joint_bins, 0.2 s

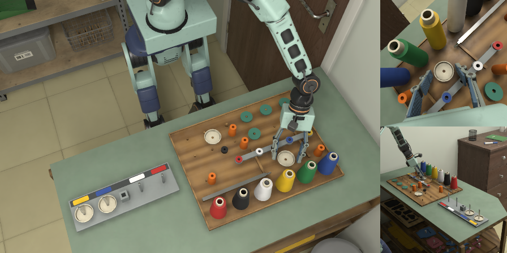R joints -27 53 5 92 -55 34 -73, 603 205 34, 39 -24 -89, -52 -86 0, 70. Torso joints 407. Base. Camera 993 -283 1221, -45 17 -87, 38 93 -2

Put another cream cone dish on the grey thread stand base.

128 128 128 128 128 128 128 99 128 128 128 128
